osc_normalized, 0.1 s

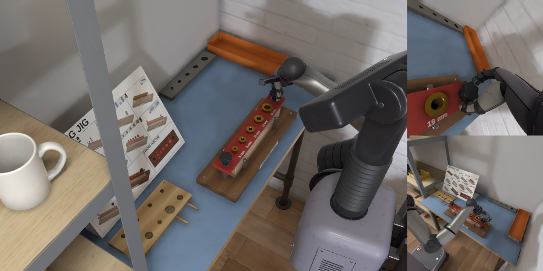R 321 -572 124, 0 0 -100, 39 -92 0, 55, tips 13 6 104, 20 73 105, 5 73 105, -8 34 55. Base. Camera 124 531 1113, 26 -62 -74, -92 -39 0

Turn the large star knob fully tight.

[0.000, 0.000, 0.000, 0.000, 0.000, 0.000, -0.14, 0.000, 0.020, 0.000, 0.000, -0.016, 0.000, 0.000, -0.016, 0.000, 0.000, 0.000, 0.000, 0.000, 0.000, 0.000]
